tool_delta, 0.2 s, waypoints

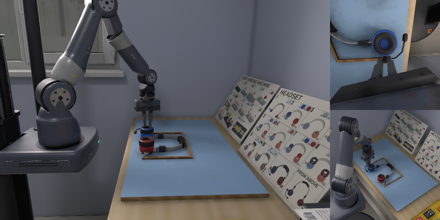R -79 344 1048, -1 100 -1, -95 -1 -30, 14. Base. Camera 409, 0 25 97, 100 -1 0

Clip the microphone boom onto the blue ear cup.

R500501520501500498492 B500501500
